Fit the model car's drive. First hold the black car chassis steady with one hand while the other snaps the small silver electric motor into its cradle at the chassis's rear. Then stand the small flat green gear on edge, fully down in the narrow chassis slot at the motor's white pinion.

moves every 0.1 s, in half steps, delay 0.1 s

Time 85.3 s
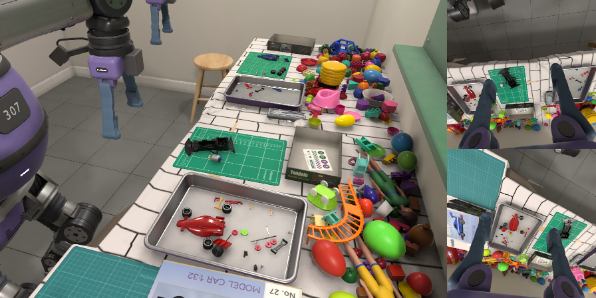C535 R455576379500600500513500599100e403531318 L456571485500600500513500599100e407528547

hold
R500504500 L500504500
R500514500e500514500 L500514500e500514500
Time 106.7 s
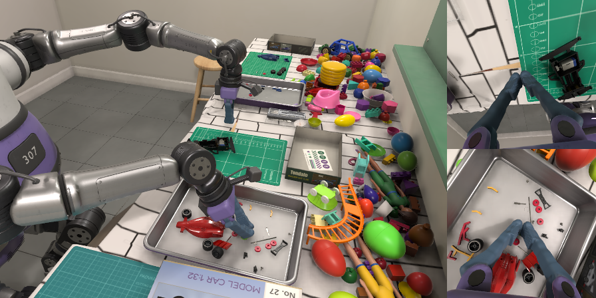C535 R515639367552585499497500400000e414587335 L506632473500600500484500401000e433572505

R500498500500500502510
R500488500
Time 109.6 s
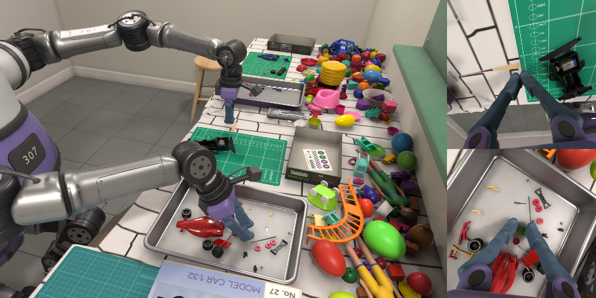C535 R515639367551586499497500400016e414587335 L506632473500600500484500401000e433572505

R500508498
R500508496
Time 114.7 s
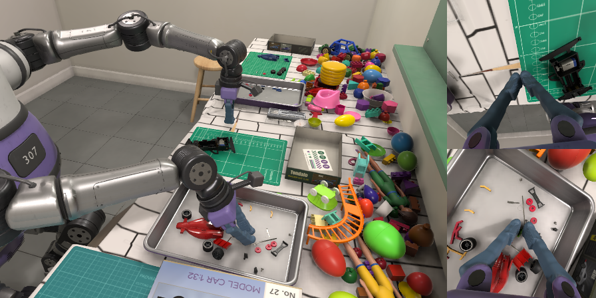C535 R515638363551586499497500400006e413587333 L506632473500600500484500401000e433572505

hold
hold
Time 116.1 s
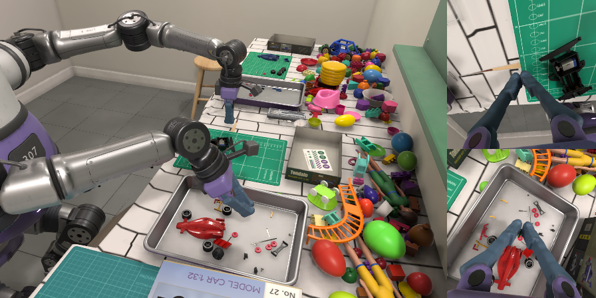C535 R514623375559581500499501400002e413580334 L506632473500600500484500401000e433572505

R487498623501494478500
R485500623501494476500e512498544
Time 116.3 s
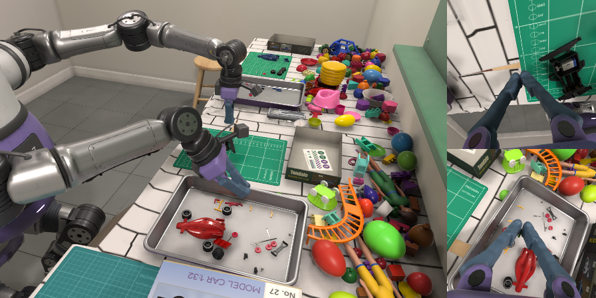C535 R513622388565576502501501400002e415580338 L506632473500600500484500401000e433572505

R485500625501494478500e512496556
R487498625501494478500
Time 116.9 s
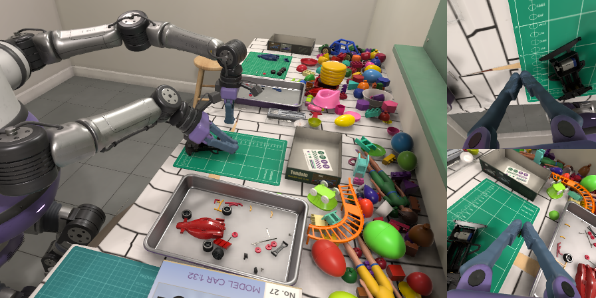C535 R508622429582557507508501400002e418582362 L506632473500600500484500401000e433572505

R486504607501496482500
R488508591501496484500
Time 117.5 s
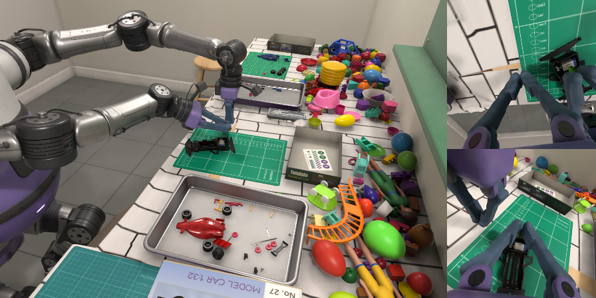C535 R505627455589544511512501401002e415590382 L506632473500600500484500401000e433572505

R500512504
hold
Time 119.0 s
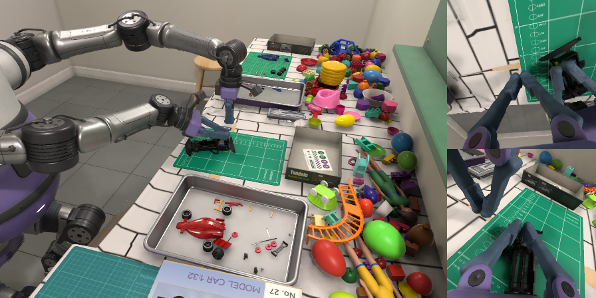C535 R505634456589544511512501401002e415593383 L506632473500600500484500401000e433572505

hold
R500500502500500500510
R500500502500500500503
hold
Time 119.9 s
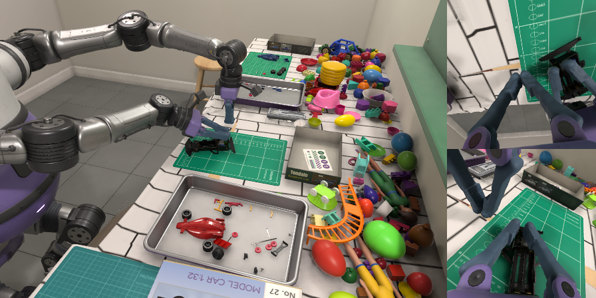C535 R505634456589544511512501401008e415593383 L506632473500600500484500401000e433572505

hold
hold
R498492498e502488496 L500490500500500500530
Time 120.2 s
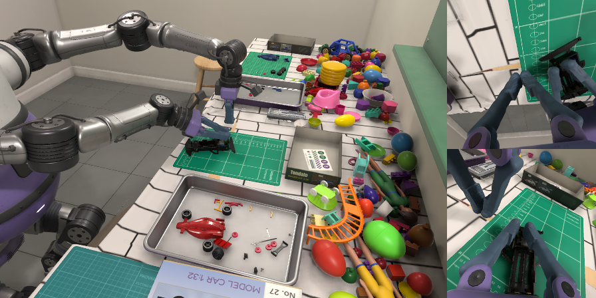C535 R505634456589544511512501401008e415593383 L506632473500600500484500401000e433572505

R496482498500500500522 L500480500
R488468494 L500472498
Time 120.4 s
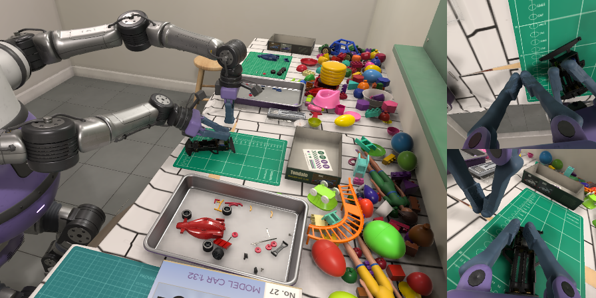C535 R504633456589544511512501401008e415591382 L506631473500600500484500401000e433571505

R475458487 L500468498
R459452476 L500470500
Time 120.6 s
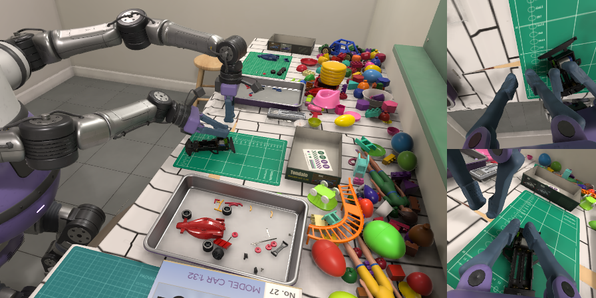C535 R502629455589544511512501401018e416588379 L506628473500600500484500401030e432569505

R447454466 L500476502
R449460468 L500488502
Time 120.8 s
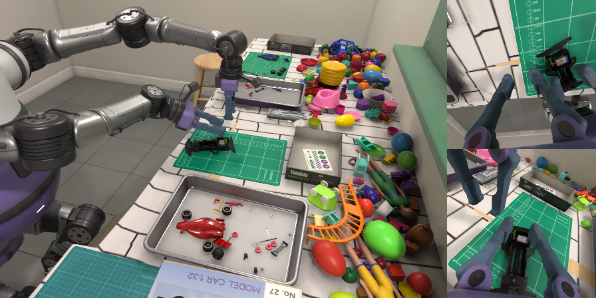C535 R497623452589544511512501401030e417584371 L506625473500600500484500401030e432568504

R457466474
R469476481
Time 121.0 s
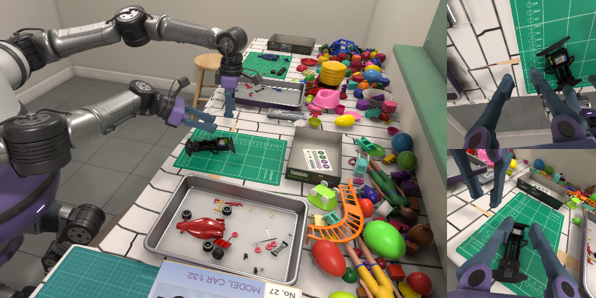C535 R493620449589544511512501401030e418582369 L506624473500600500484500401030e432568504

R481486487
R492494494
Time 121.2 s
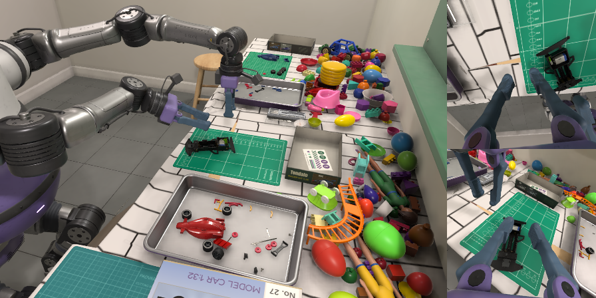C535 R489617447589544511512501401030e418580364 L506624473500600500484500401030e432568504

hold
hold
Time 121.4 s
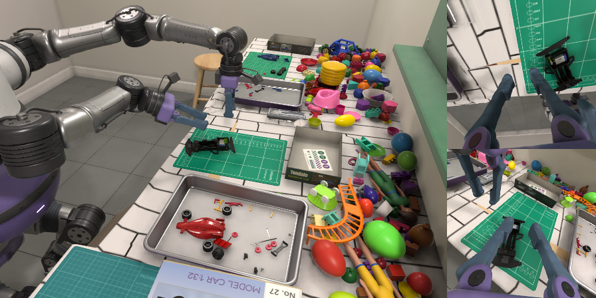C535 R488616446589544511512501401030e418579364 L506624473500600500484500401030e432568504

hold
hold
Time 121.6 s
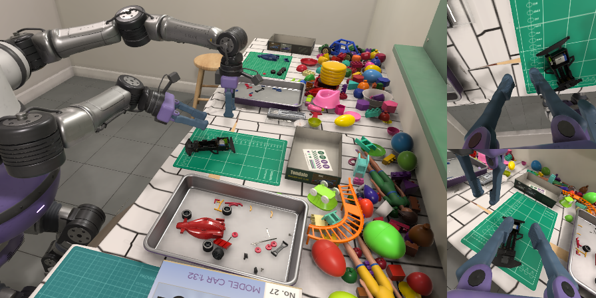C535 R488616446589544511512501401030e418579364 L506624473500600500484500401030e432568504

hold
hold
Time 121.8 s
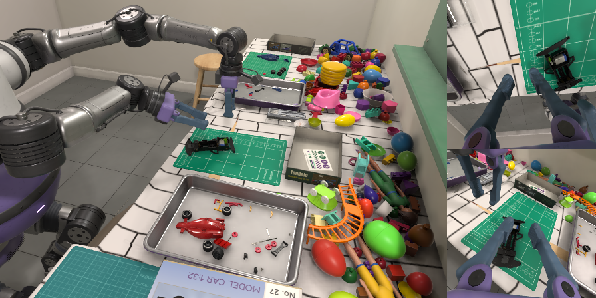C535 R488616446589544511512501401030e418579364 L506624473500600500484500401030e432568504

hold
hold
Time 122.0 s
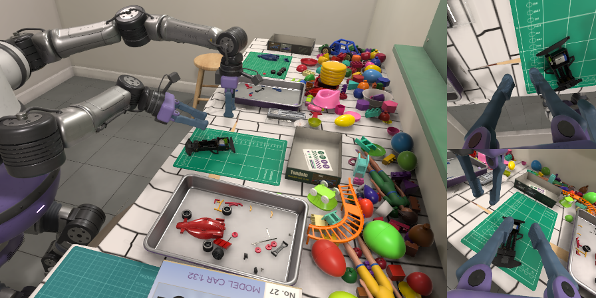C535 R488616446589544511512501401030e418579364 L506624473500600500484500401030e432568504

hold
hold
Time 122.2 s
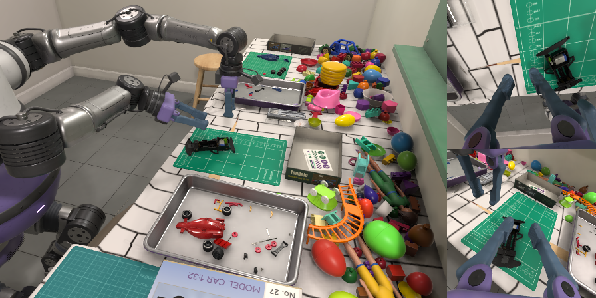C535 R488616446589544511512501401030e418579364 L506624473500600500484500401030e432568504

done
